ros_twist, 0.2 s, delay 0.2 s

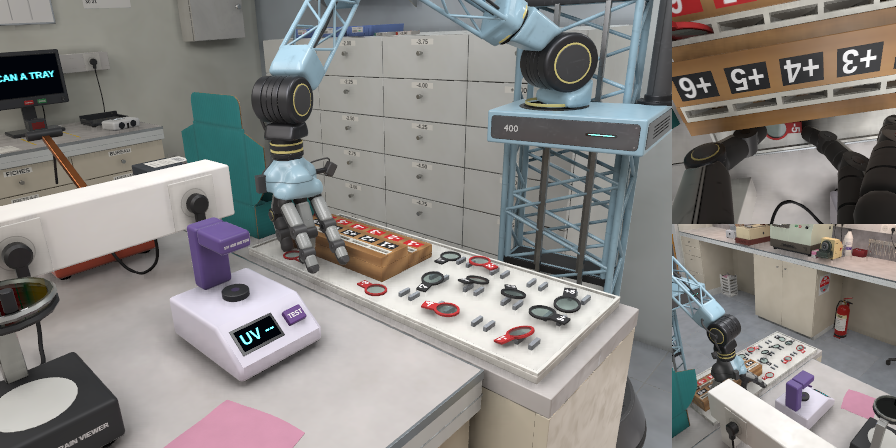R 773 -219 36, 1 0 -100, 31 95 0, 46, tips 0 -35 176, 30 125 157, 0 34 178, -30 124 157. Camera 1427 468 430, -70 -62 -35, -65 76 -5

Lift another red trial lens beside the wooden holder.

twist: {linear: {x: 0.000, y: 0.000, z: 0.002}, angular: {x: 0.00, y: 0.00, z: 0.00}}
gripper: {position: 0.025}
thumb: {thumb_x: 0.000, thumb_y: 0.009, thumb_z: 0.001}
index: {index_x: 0.000, index_y: 0.000, index_z: 0.000}
middle: {middle_x: 0.000, middle_y: -0.014, middle_z: 0.005}
ring: {ring_x: 0.000, ring_y: 0.000, ring_z: 0.000}
